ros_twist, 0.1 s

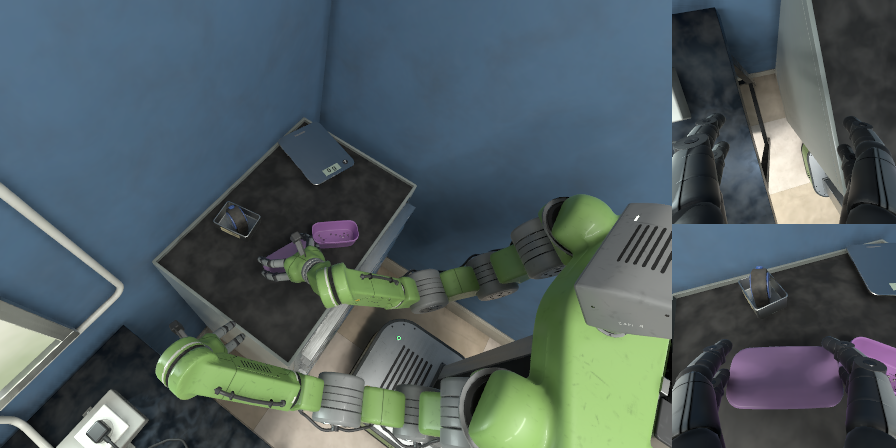R 576 79 89, 67 -23 -71, -34 -94 -1, 102, tips 18 -66 148, 18 51 150, -18 72 145, -18 -73 145. L 571 373 66, 20 -15 -97, -26 -96 9, 126, tips 18 74 147, 18 -74 147, -18 -74 147, -18 74 147. Camera 337 379 969, 18 -44 -88, -82 -56 11

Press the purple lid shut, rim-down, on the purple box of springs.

right_twist: {linear: {x: -0.138, y: -0.150, z: 0.050}, angular: {x: -0.03, y: -0.02, z: -0.75}}
right_gripper: {position: 0.102}
right_thumb: {thumb_x: 0.000, thumb_y: 0.000, thumb_z: 0.000}
right_index: {index_x: 0.000, index_y: 0.000, index_z: 0.000}
right_middle: {middle_x: 0.000, middle_y: 0.000, middle_z: 0.000}
right_ring: {ring_x: 0.000, ring_y: 0.000, ring_z: 0.000}
left_twist: {linear: {x: 0.000, y: 0.000, z: 0.000}, angular: {x: 0.00, y: 0.00, z: 0.00}}
left_gripper: {position: 0.126}
left_thumb: {thumb_x: 0.000, thumb_y: 0.000, thumb_z: 0.000}
left_index: {index_x: 0.000, index_y: 0.000, index_z: 0.000}
left_middle: {middle_x: 0.000, middle_y: 0.000, middle_z: 0.000}
left_ring: {ring_x: 0.000, ring_y: 0.000, ring_z: 0.000}
